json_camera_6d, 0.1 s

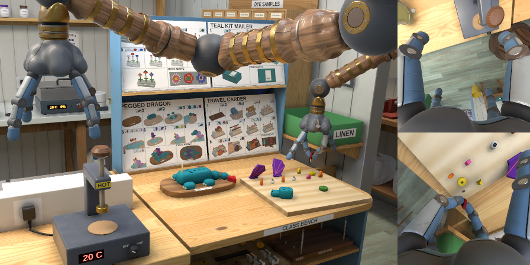R 478 93 1796, -4 96 26, -55 -24 80, 6, tips 0 -13 179, 139 0 164, 0 13 179, -137 0 165. L -308 -21 936, -4 97 25, 54 -20 82, 195, tips 0 110 179, 110 0 179, 0 -110 179, -110 0 179. Base. Camera 1490, 4 -97 -26
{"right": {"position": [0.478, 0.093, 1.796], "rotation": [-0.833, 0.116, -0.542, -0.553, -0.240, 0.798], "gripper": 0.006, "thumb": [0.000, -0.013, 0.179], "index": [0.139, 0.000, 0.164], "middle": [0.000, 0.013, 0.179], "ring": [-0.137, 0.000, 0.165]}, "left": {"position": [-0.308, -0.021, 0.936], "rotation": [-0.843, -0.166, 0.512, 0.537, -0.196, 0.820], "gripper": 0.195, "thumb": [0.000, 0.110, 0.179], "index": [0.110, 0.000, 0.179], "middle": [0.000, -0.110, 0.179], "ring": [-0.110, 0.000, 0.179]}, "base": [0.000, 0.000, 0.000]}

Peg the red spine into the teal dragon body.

{"right": {"position": [0.470, 0.049, 1.780], "rotation": [-0.832, 0.114, -0.543, -0.554, -0.235, 0.799], "gripper": 0.000, "thumb": [0.000, -0.011, 0.178], "index": [0.138, 0.000, 0.164], "middle": [0.000, 0.009, 0.177], "ring": [-0.136, 0.000, 0.166]}, "left": {"position": [-0.308, -0.021, 0.936], "rotation": [-0.843, -0.167, 0.512, 0.537, -0.197, 0.820], "gripper": 0.195, "thumb": [0.000, 0.110, 0.179], "index": [0.110, 0.000, 0.179], "middle": [0.000, -0.110, 0.179], "ring": [-0.110, 0.000, 0.179]}, "base": [0.000, 0.000, 0.000]}
